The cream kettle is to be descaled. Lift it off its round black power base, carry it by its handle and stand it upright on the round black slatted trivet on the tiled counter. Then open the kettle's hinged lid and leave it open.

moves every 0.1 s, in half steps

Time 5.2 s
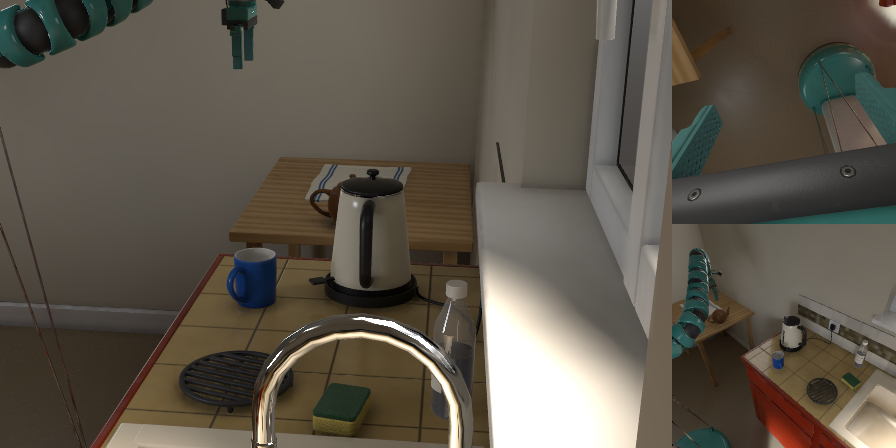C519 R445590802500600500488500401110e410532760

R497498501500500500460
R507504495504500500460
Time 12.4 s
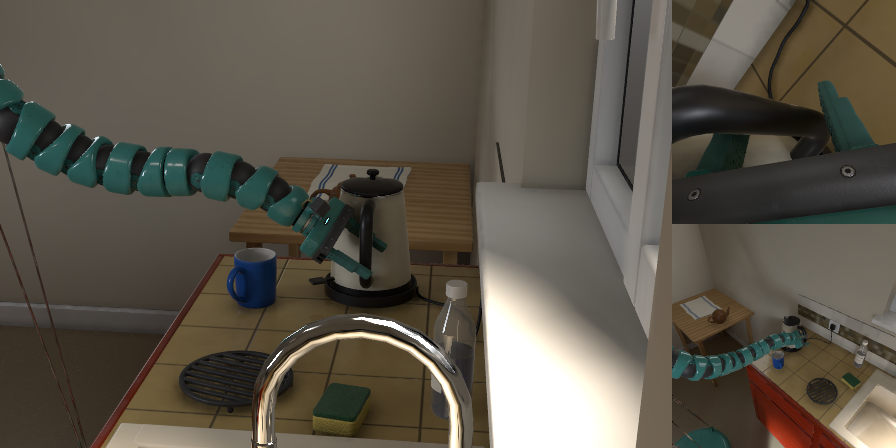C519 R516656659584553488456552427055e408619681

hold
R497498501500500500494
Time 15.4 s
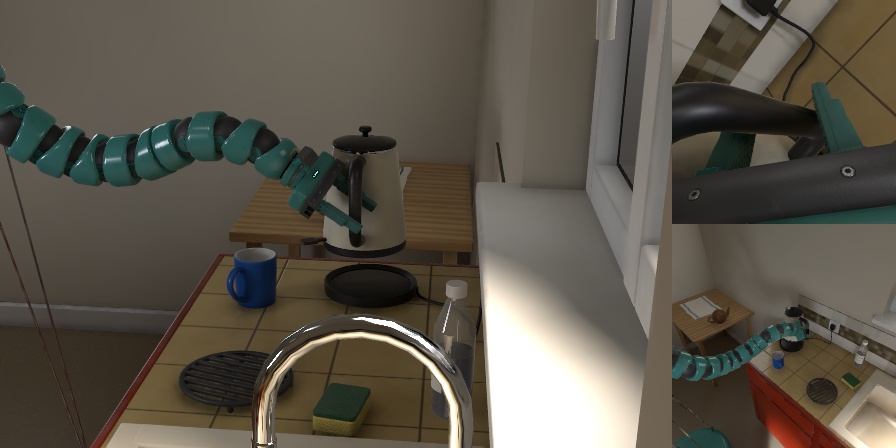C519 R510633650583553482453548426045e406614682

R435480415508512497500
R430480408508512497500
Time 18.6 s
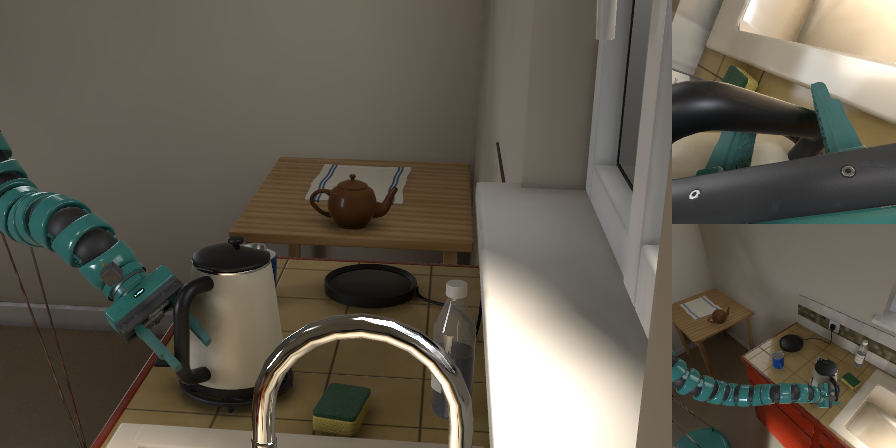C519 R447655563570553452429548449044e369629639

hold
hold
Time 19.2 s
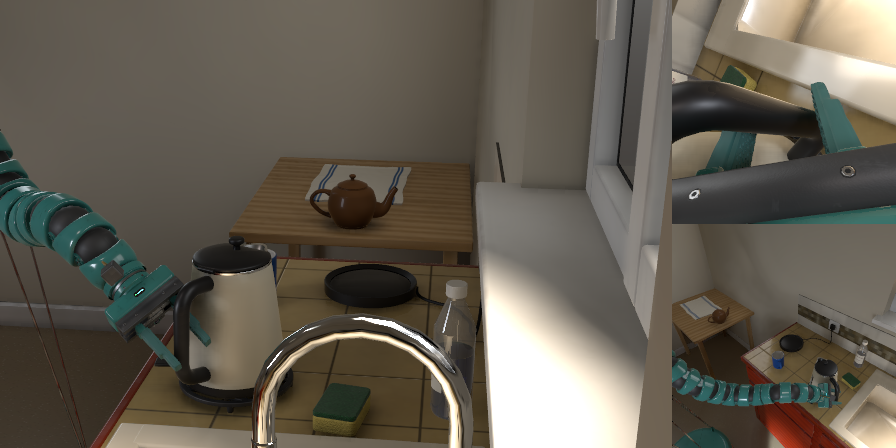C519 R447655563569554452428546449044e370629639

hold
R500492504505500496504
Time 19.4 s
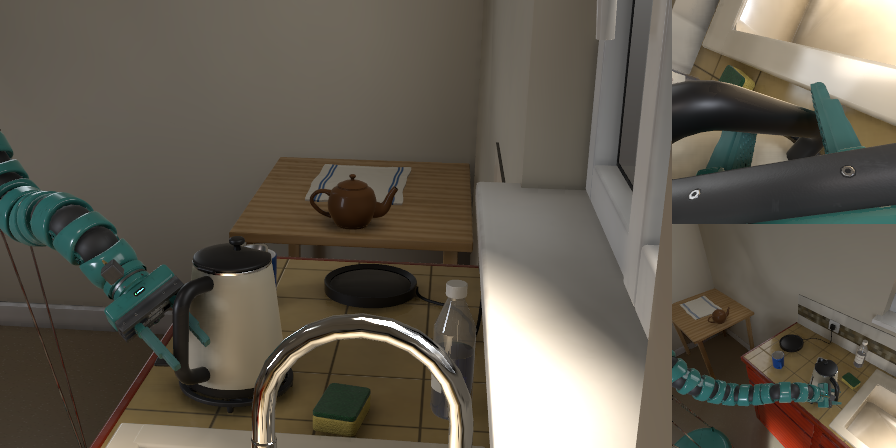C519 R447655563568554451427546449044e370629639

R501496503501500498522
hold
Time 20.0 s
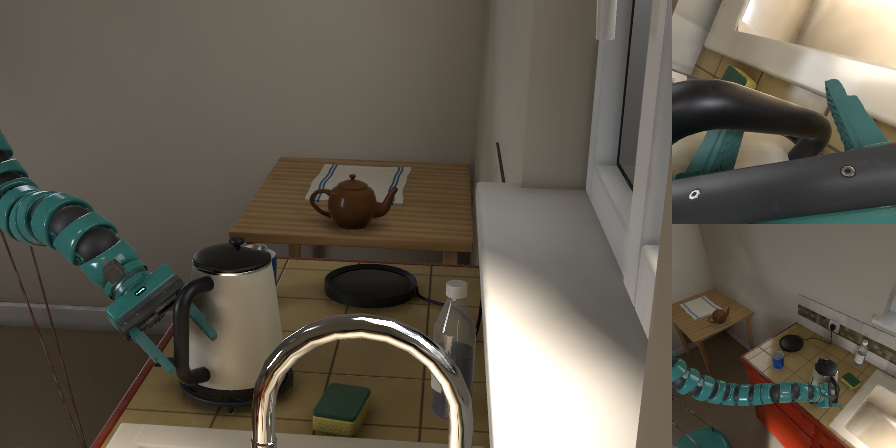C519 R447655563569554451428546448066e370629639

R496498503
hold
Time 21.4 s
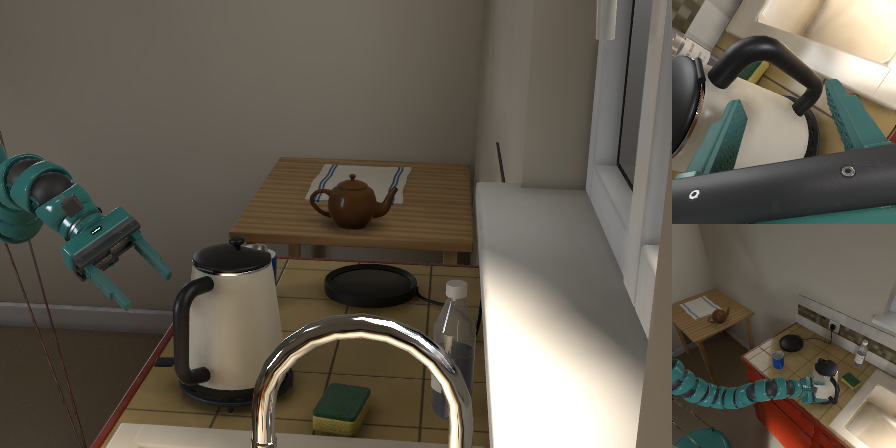C519 R429634578572551453432535435066e359630649

R509420552472478515500
R530432565474478516500
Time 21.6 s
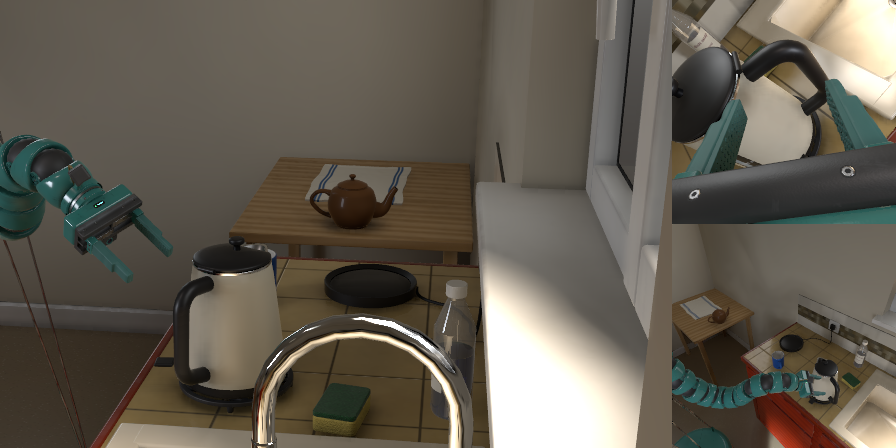C519 R430626583572551453436525427066e360628650

R545442575475478514500
R560458580478480513500
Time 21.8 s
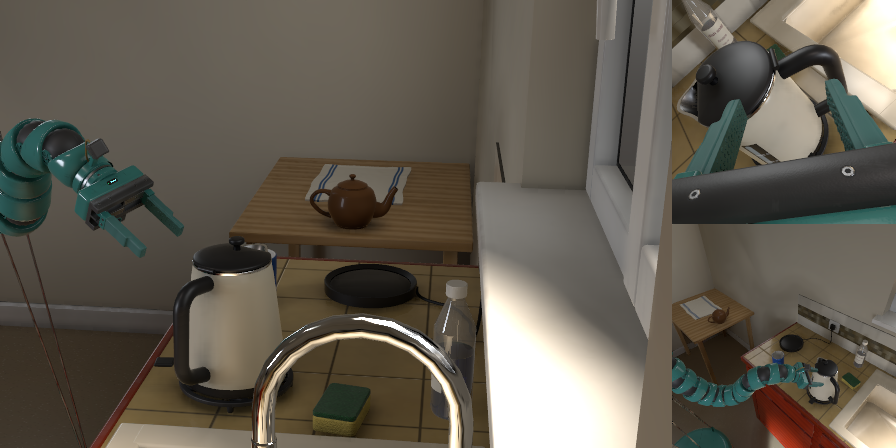C519 R435620590573550454441514421066e363625651

R562468576478482511500
R551476559485486508500
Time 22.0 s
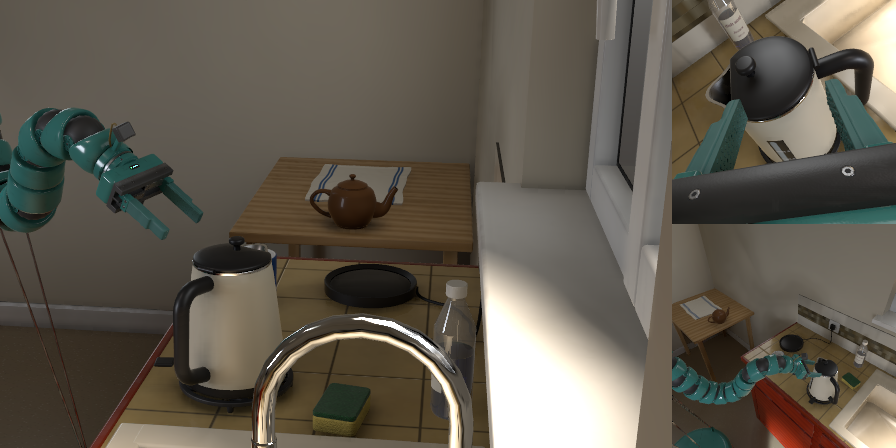C519 R442617598574550455446505416066e367624654

R533484541491492504500
R516490522495496502500
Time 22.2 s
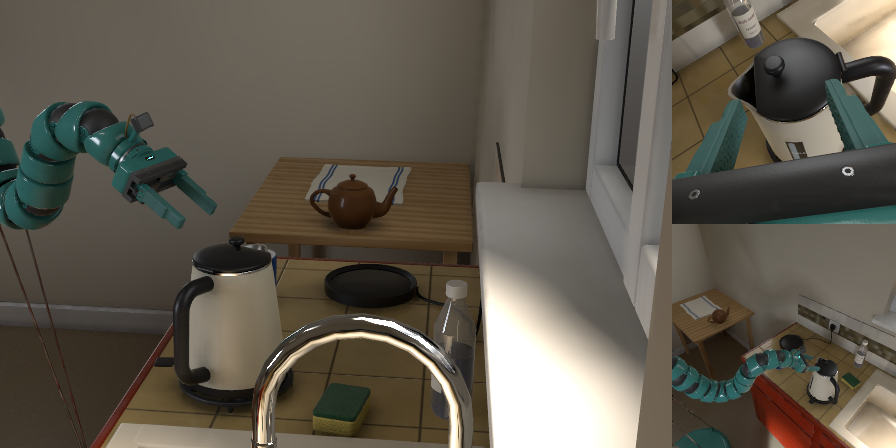C519 R446615602574550456448501415066e369623656

hold
hold
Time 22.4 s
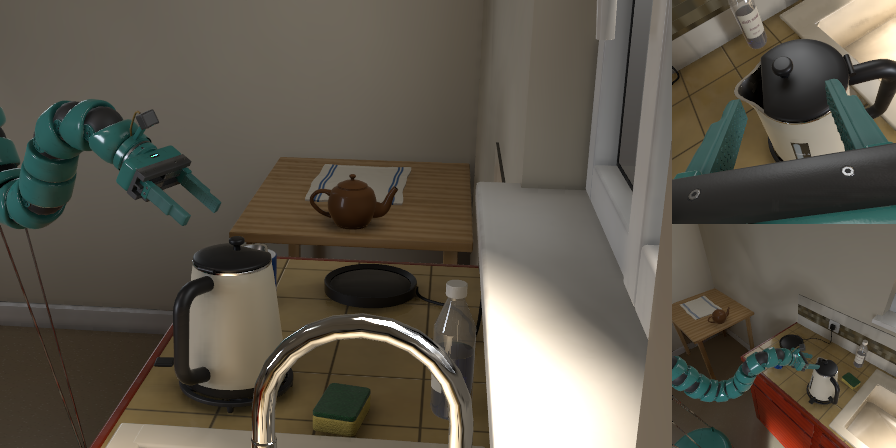C519 R446615603574550456449500414066e370623656

hold
R512504495500500500494
R528514485
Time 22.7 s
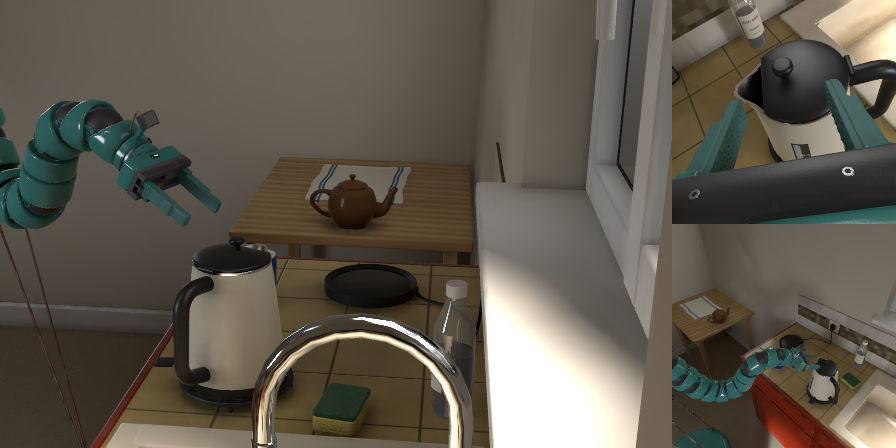C519 R447616602574550456449500414066e370623656

R544522475
R553528471500502500500
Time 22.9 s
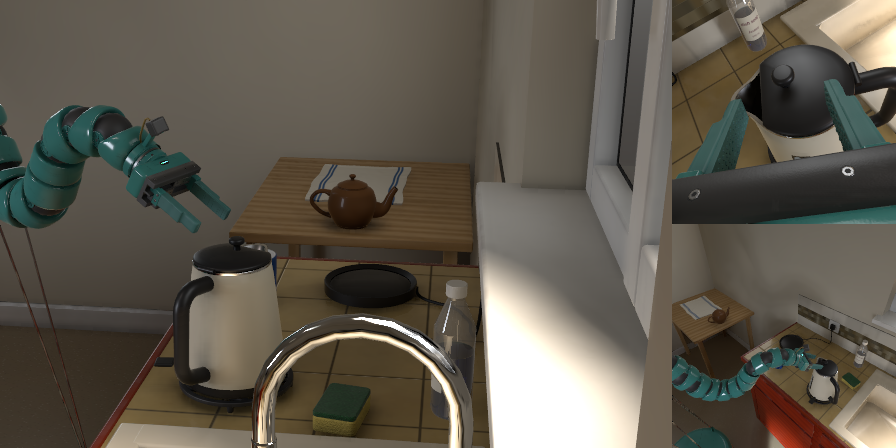C519 R452618600574550456449500414060e373623655

R549524474498502499494
R540524480
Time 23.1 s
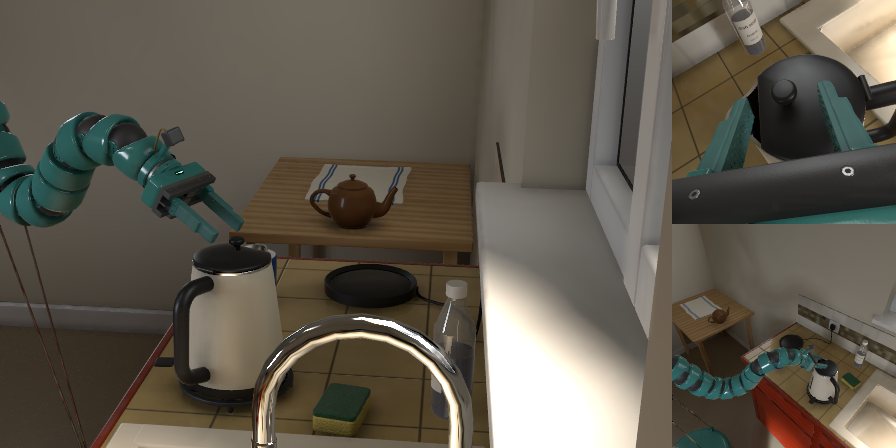C519 R458621596574550455448500414054e376622653

R525512486500500500494
R515508492
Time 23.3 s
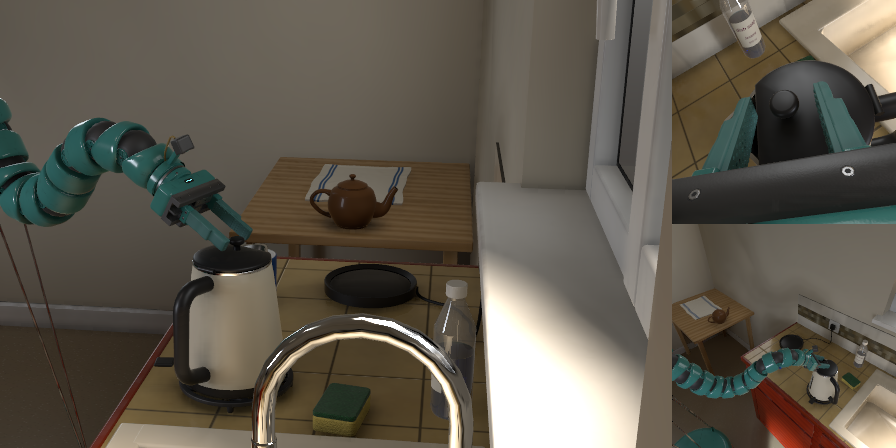C519 R461623594574550455448500414048e378622652

hold
hold
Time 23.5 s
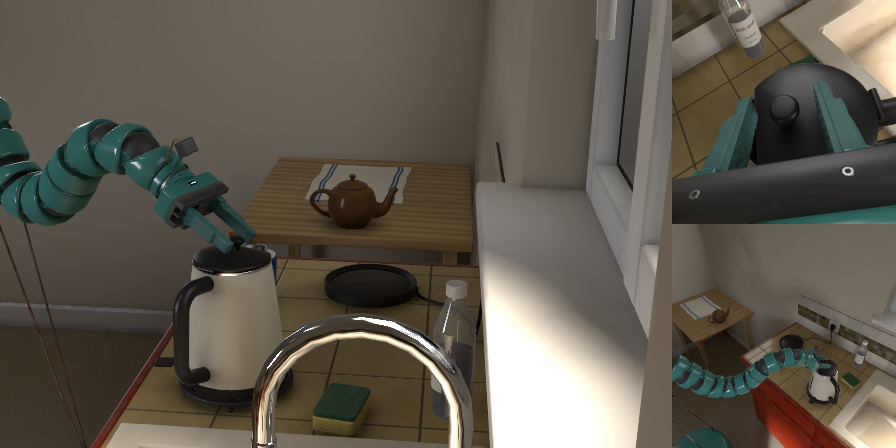C519 R462623594574551456448500414048e378622652

hold
R499498502498500499494
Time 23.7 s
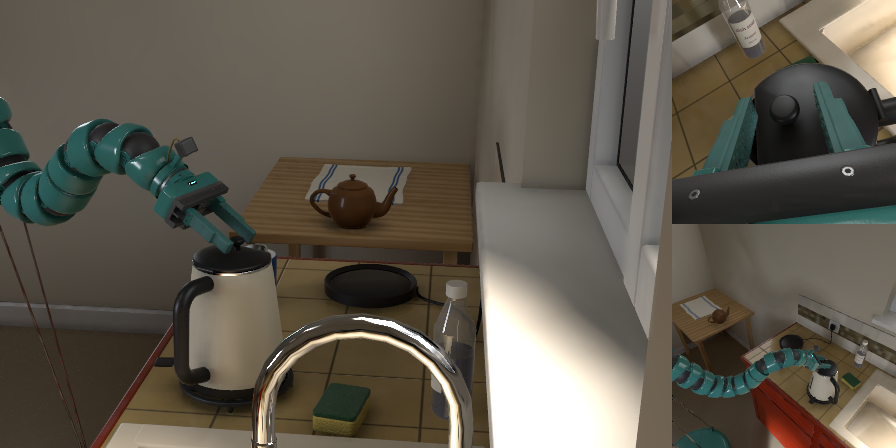C519 R462623594574551455448500414048e378622652

hold
R499496502500500500494
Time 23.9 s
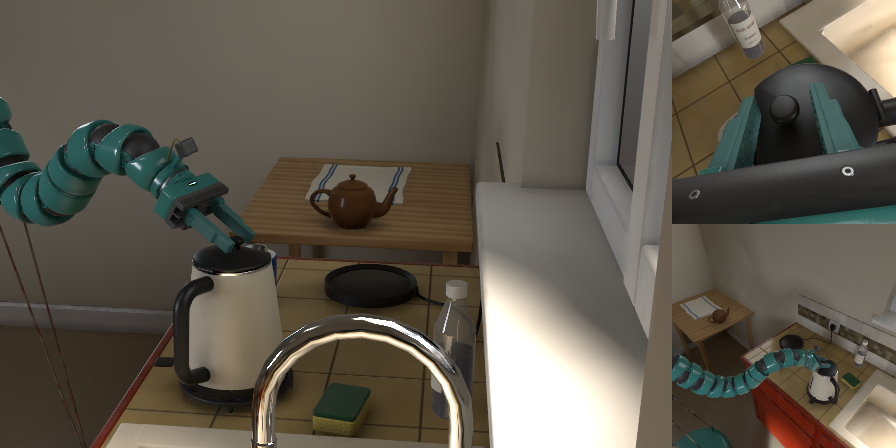C519 R462624594574550455448500414042e378622652

hold
R496496503500500500494
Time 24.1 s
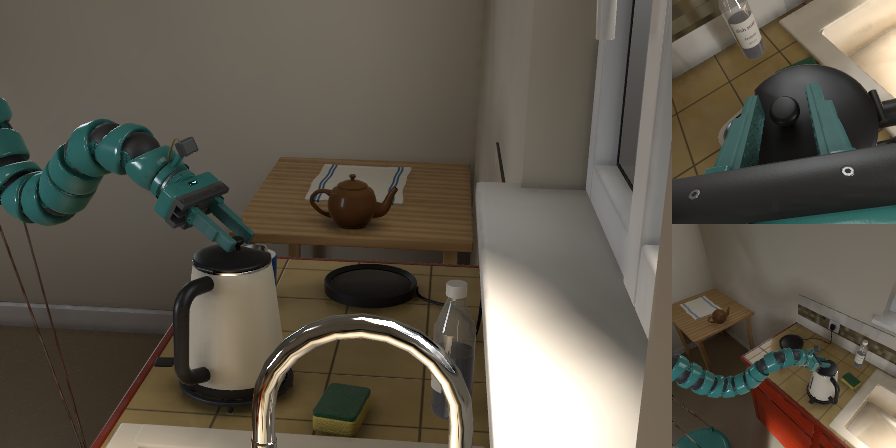C519 R462623594574550455448500414036e378622652

hold
R499498502500500500494
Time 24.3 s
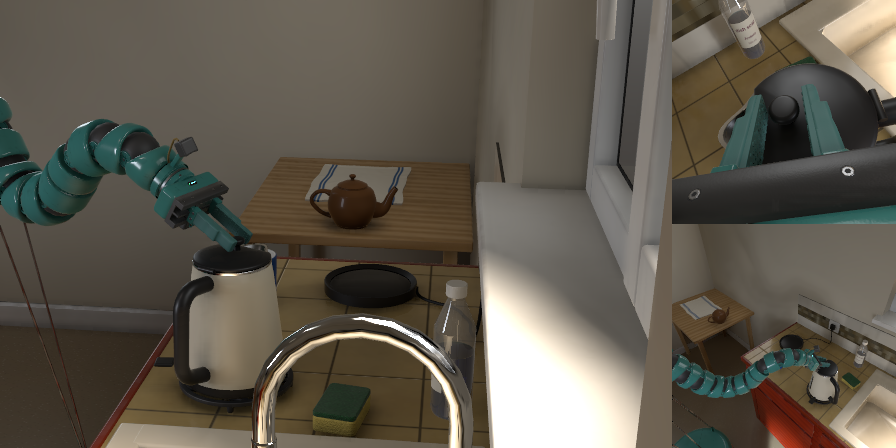C519 R462623594574550455448500414030e378622652

hold
R497498501500500500494
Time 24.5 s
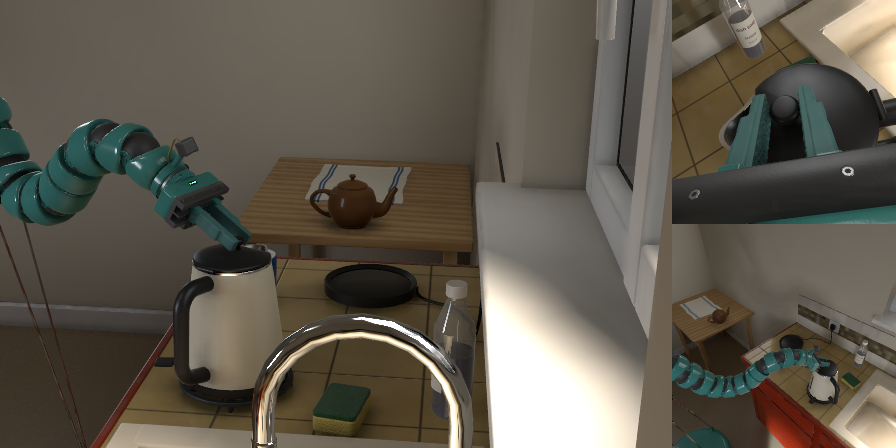C519 R462623594574551455448500414024e378622652

hold
R497498501498500499494
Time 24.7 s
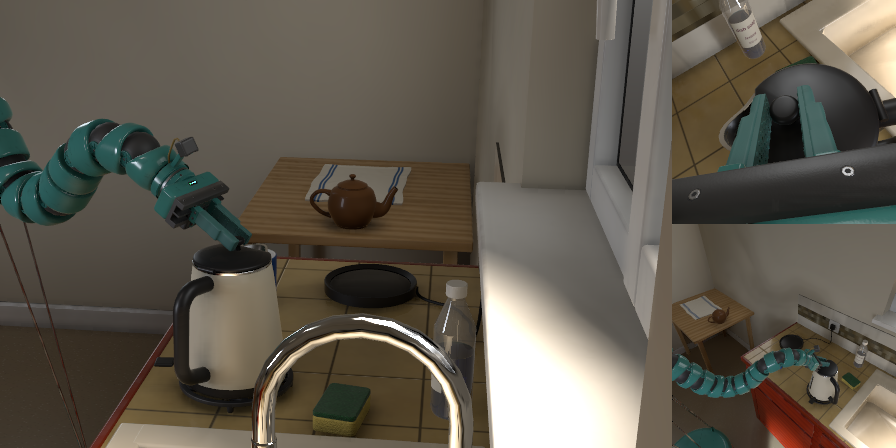C519 R462623594574550455448500414023e378622652

hold
hold
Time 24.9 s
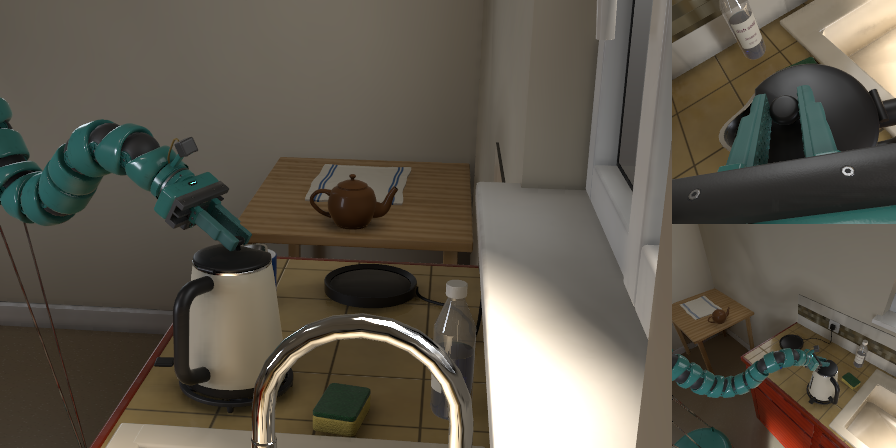C519 R462623594574550455448500414023e378622652

R497492501507500495500
R496486498516500490500
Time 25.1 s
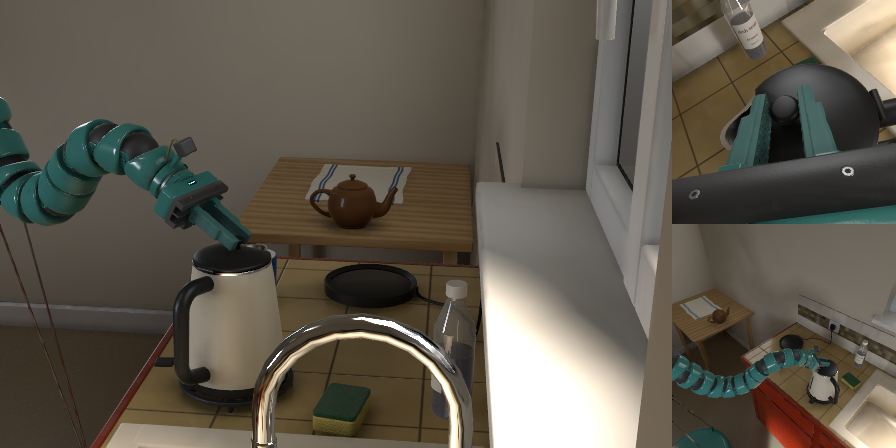C519 R462623594575550457448504414023e378622652

R494480495525500486500
R493478492529500483500
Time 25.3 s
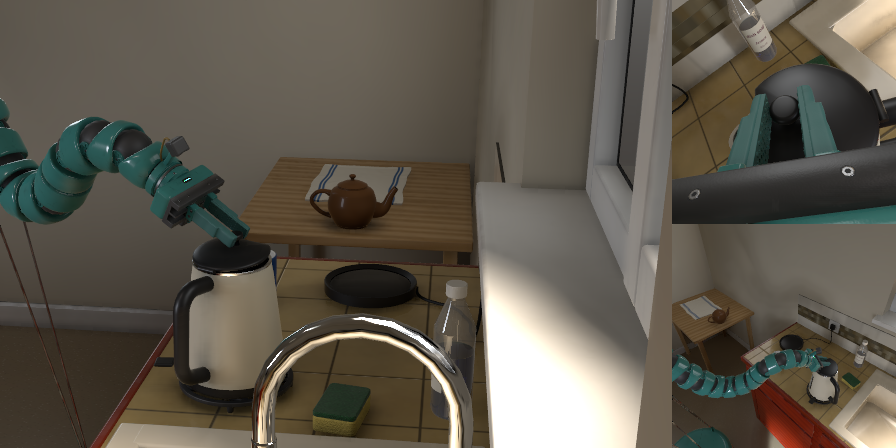C519 R462621593578550462449515415023e378620650

R491478491530502481500
R491478491531502480500
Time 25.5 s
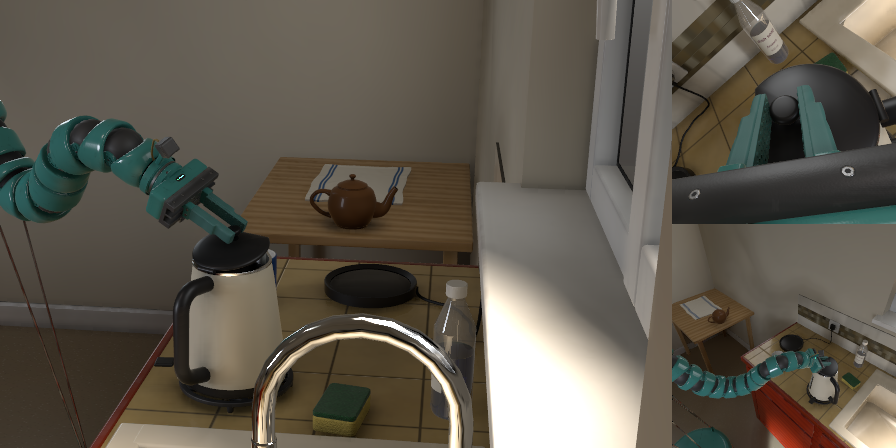C519 R461618592581548467450528418023e377619647

R490478488532500481500
R488478487532500481500
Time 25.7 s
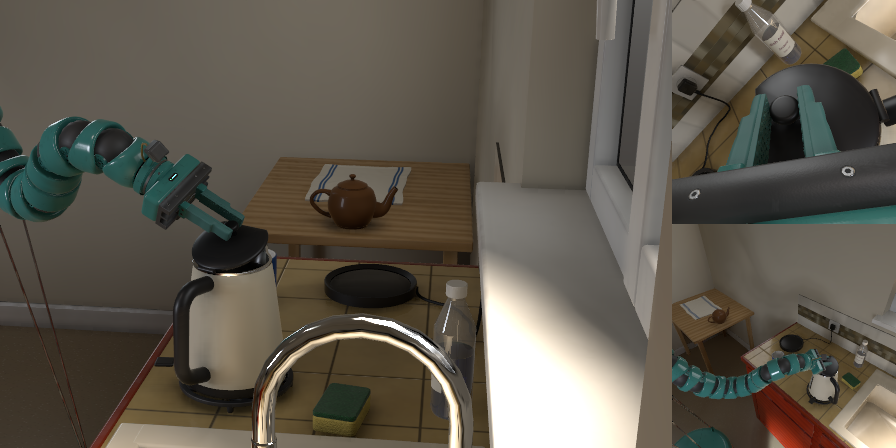C519 R460616591585545473453542422023e375618644

R488480485532500481500
R488480485532502481500
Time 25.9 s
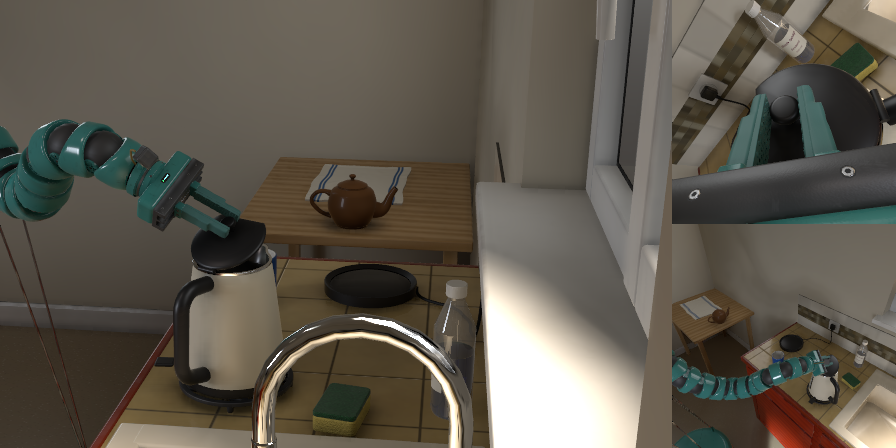C519 R459614589588542479457554428023e374617641

R486482484531502482500
R487484482531500482500
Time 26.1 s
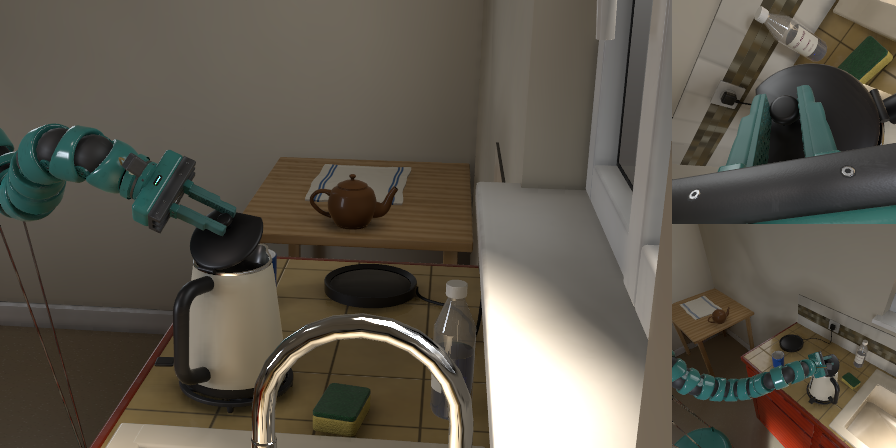C519 R458613587591538483461565435023e372616638

R485484481531500482500
R483486480532502481500
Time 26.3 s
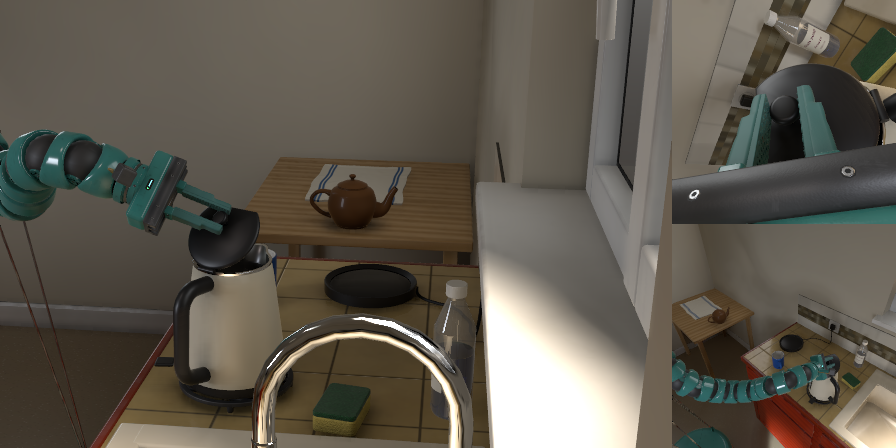C519 R457611585594533488466575443023e369616635

R483488480532502481500
R483490480532502481500
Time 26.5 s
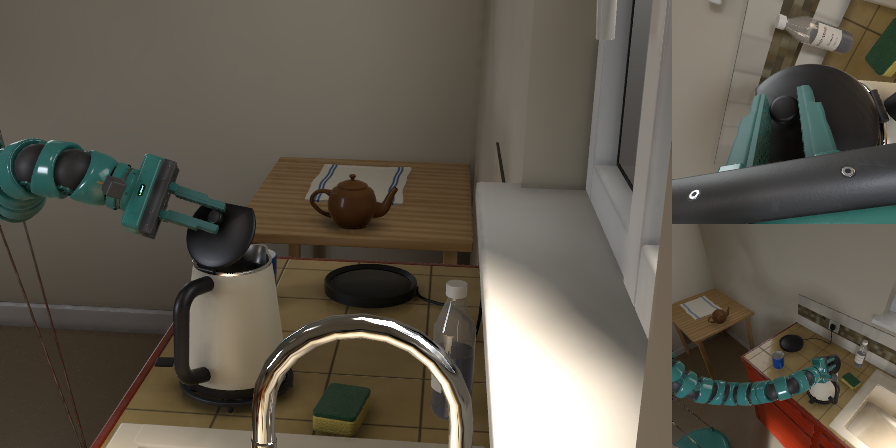C519 R456610583596527491472583452023e367616632

R483492480531502482500
R483494480531500482500
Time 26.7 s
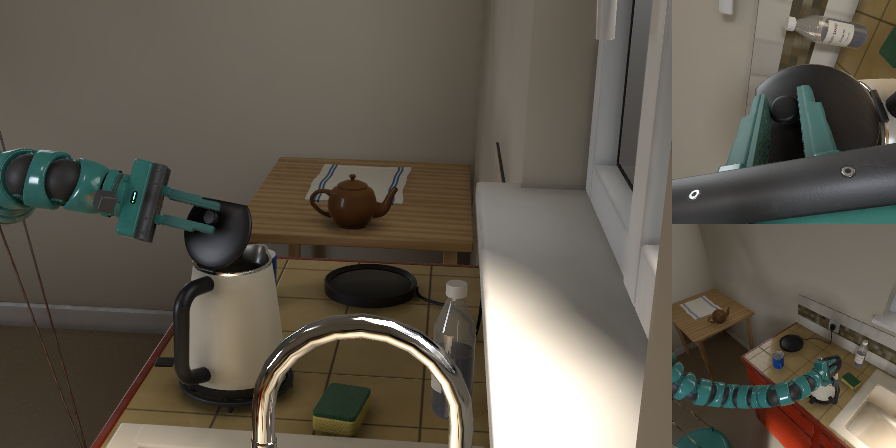C519 R454610581598521494478590462023e364616630

R483496480531500484500
R484496483528500485500
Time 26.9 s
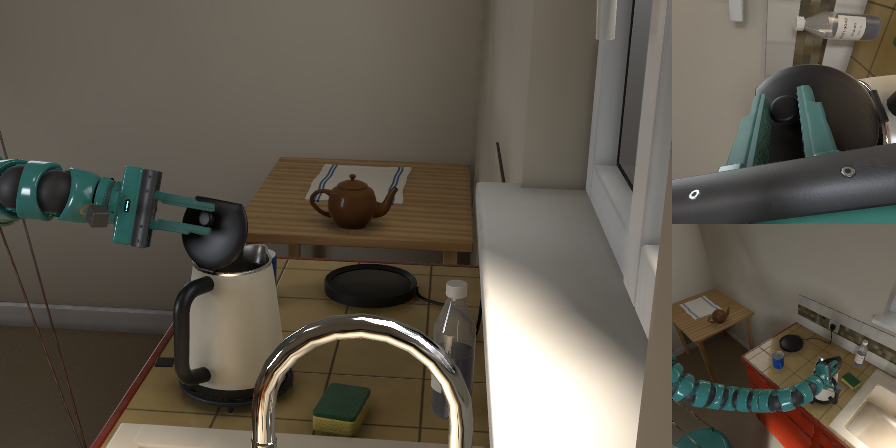C519 R453609578599515496485595473023e361616627

R487498486522502489500
R491498491515502492500
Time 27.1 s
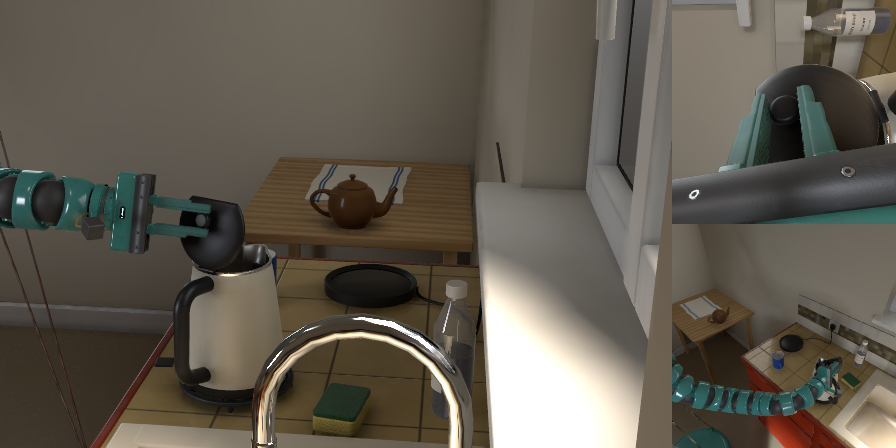C519 R452609577599511497489597480023e359616625

R493498496508500497500
hold
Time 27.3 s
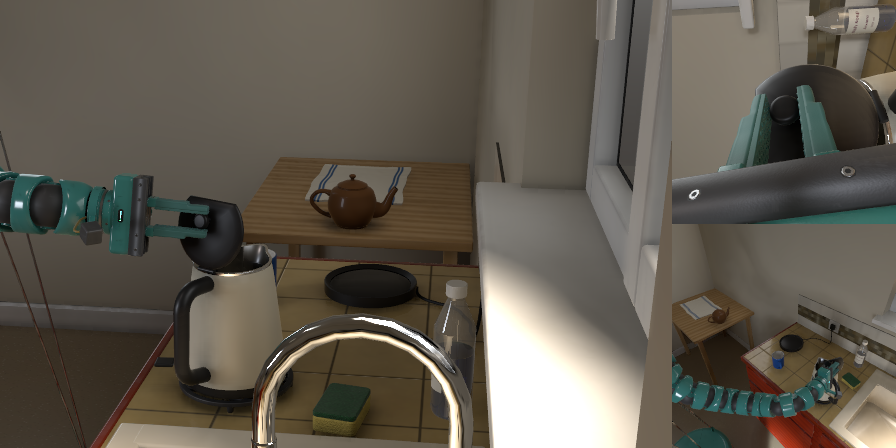C519 R452609577600509497490598482023e358617624

hold
hold
R496498503499502502537
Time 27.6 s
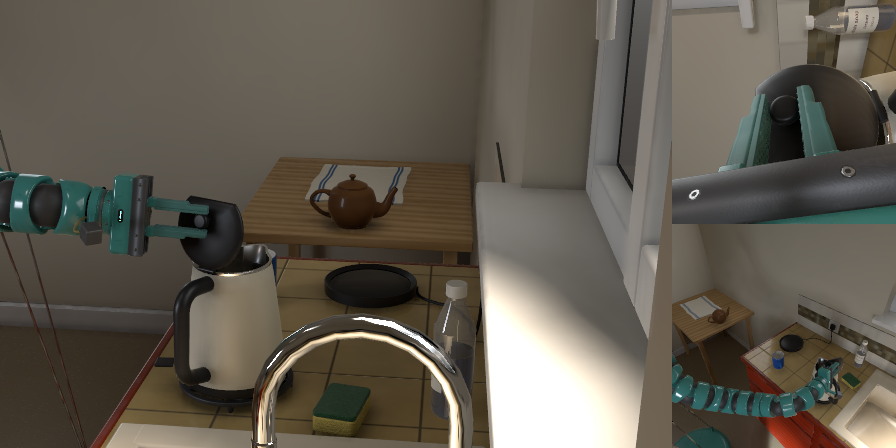C519 R452609577600510497490598482023e358616624

hold
hold
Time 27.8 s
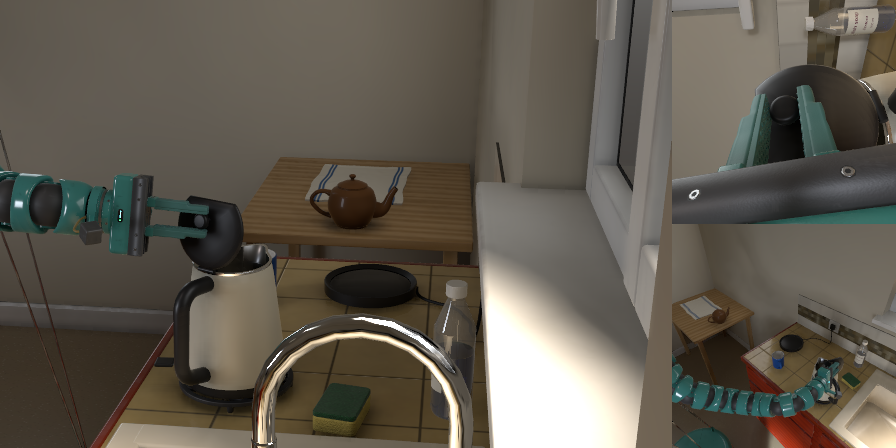C519 R452609577599510496490598482023e358617625

hold
hold
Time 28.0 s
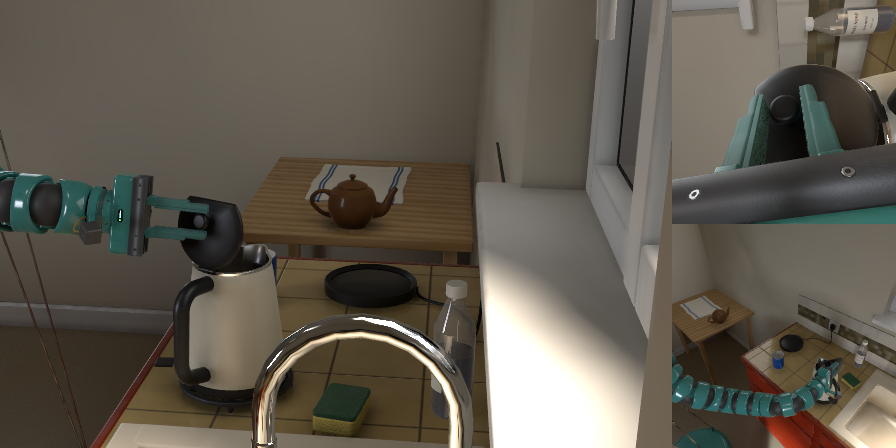C519 R452610576599510496490598482038e358617625

hold
hold
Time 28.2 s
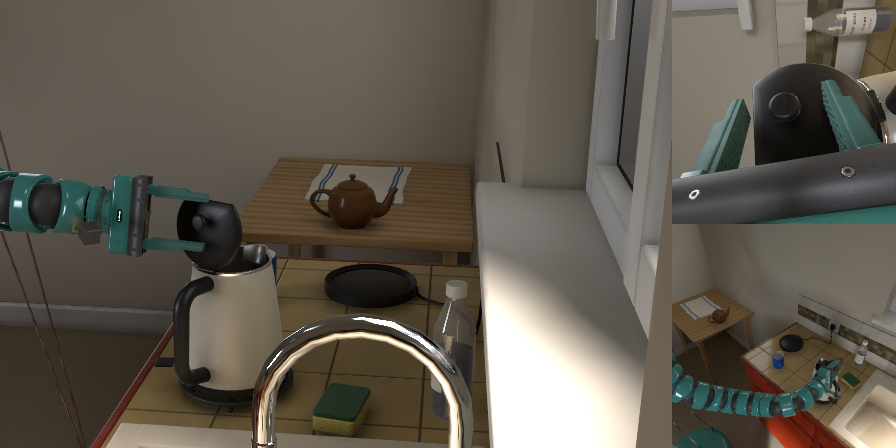C519 R451610576599510496489598482060e358617625

hold
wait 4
R492496503
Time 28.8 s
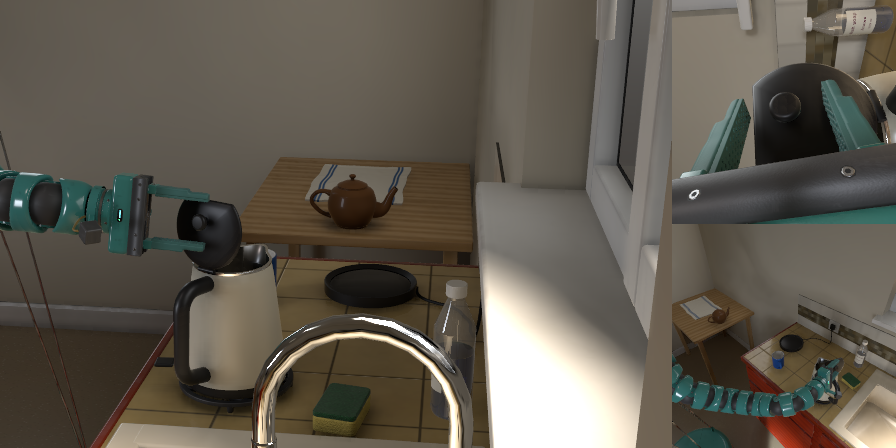C519 R451609576599510496489598482060e358617625

R478494504
R453492505
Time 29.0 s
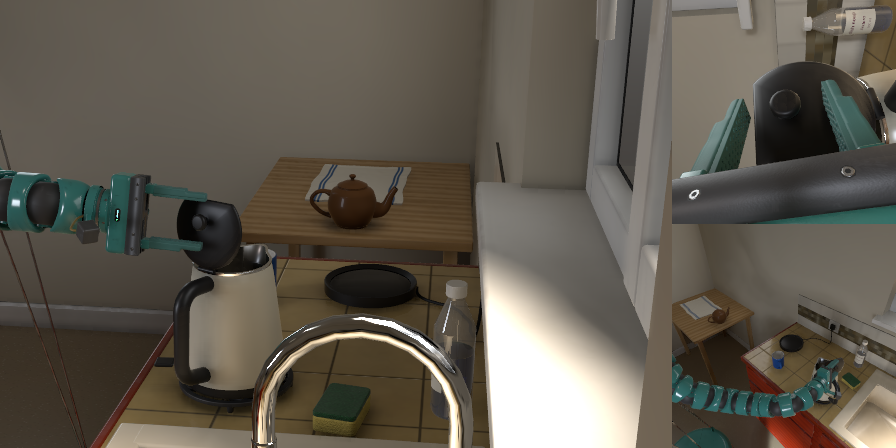C519 R450609577599510496489598482060e358617625

R426490505
R410492506
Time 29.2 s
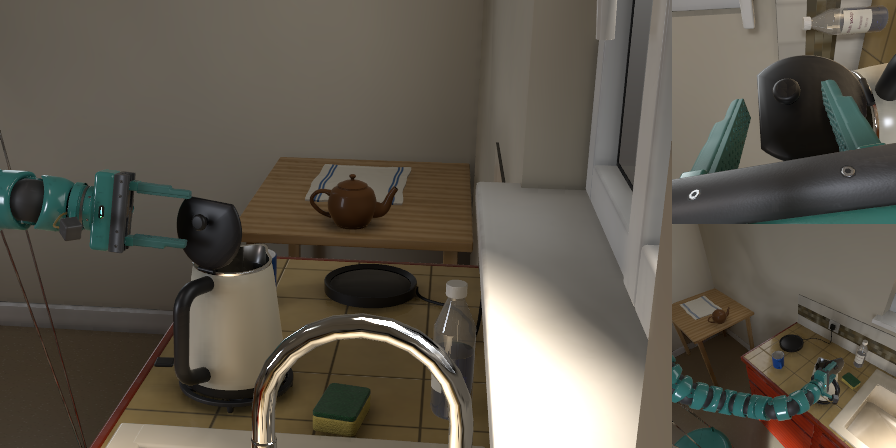C519 R443608577599511496489598482060e354620627

R403490505
R417490505
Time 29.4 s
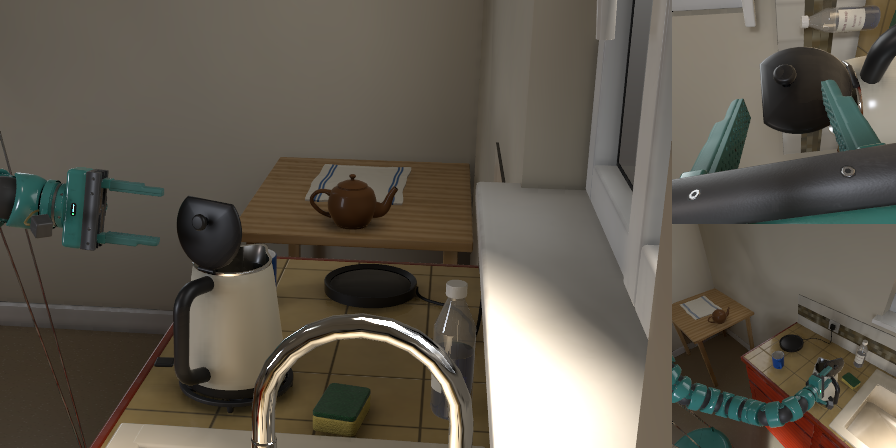C519 R433607577599511495489598482060e349622628

R441492506
R466494505
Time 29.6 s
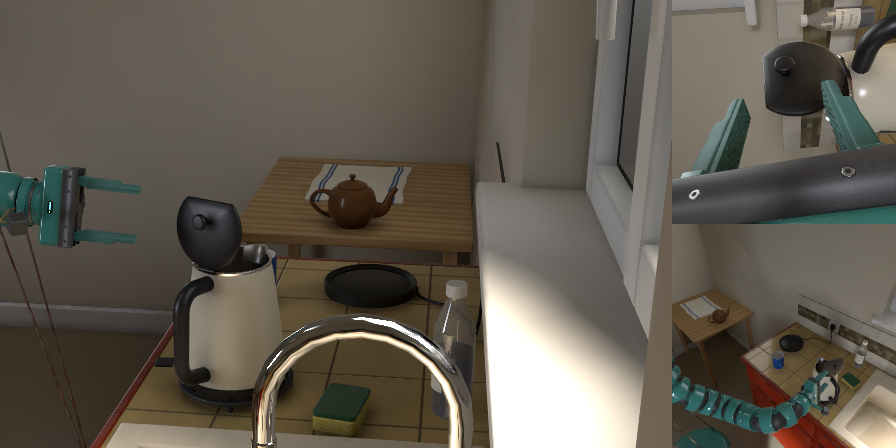C519 R426607577599511496489598482060e345623628

R485496503
hold
